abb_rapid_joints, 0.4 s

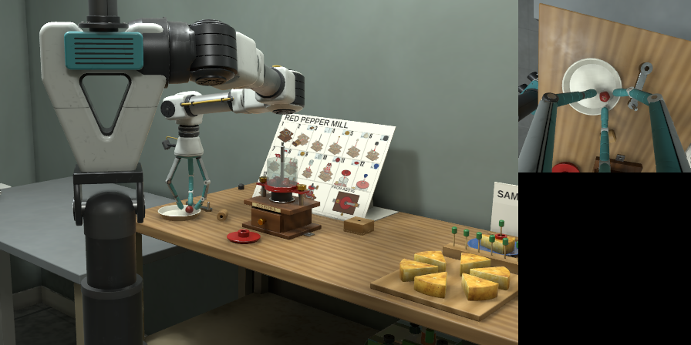R joints 70 40 -86 89 74 -81 121, 618 -226 32, 0 0 -100, 32 -95 0, 37, tips 0 -25 199, 22 13 200, -22 13 200. Torso joints 509. Base. Camera -1366 -18 566, 96 -20 -21, -20 -98 1
MoveAbsJ [69.7,40.4,-86.0,89.4,74.5,-80.6,121.1], vmax, fine, tool0;
g_MoveTo 37.5;
Set_thumb [0.0,-24.8,199.2];
Set_index [22.0,12.8,199.7];
Set_middle [-21.6,12.7,199.6];
Set_torso [509.3];
Set_base [0.0,0.0,0.0];

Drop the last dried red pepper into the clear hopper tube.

MoveAbsJ [69.4,40.0,-87.4,88.4,74.2,-78.9,121.0], vmax, fine, tool0;
g_MoveTo 29.3;
Set_thumb [0.0,-22.3,200.0];
Set_index [18.8,10.6,199.6];
Set_middle [-18.7,10.6,199.4];
